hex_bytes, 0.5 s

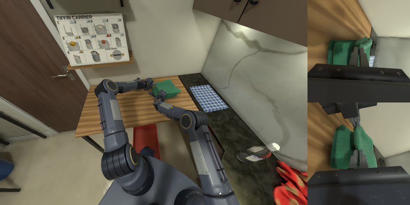R 61 625 667, 11 32 94, 52 -82 22, 3. L 9 627 780, 63 48 61, 46 -86 19, 4. Base. Head 29 49. Camera 720, 0 75 66, 100 0 0

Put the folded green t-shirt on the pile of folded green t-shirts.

8186F97FF8617FA886FFF8247027E187D7F1813FFF800800800800800
